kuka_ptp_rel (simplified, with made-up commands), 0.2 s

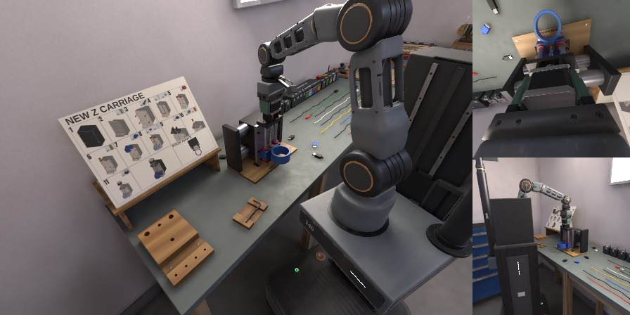R joints 87 12 103 0 65 -16, 79 -420 267, 0 -1 -100, 95 32 0, 57. Torso joints 479. Base. Camera 509 241 637, -30 -74 -61, -90 43 -8

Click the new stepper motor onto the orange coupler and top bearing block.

PTP_REL {A1 0.02, A2 -0.82, A3 -0.76, A4 0.01, A5 1.51, A6 -0.02}
GRIP(47.0)
